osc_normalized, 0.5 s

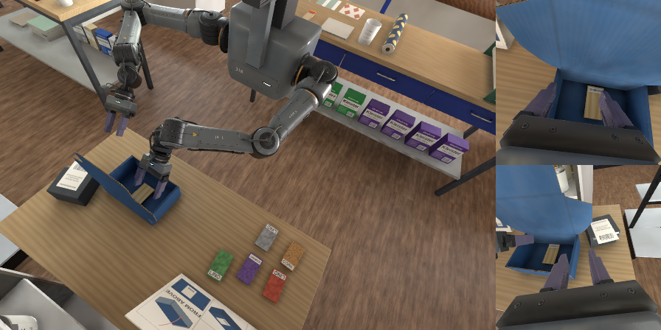R 573 -307 200, 79 20 -58, 25 -97 0, 38. L 662 -74 136, 65 0 -76, 0 -100 0, 80. Base. Camera 853 360 944, -51 -20 -84, -53 84 12

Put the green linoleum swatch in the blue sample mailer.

[0.000, 0.000, 0.000, 0.000, 0.000, 0.000, 0.19, -0.201, 0.642, 0.118, -0.002, -0.096, 0.045, -0.71, 0.000, 0.000, 0.000]
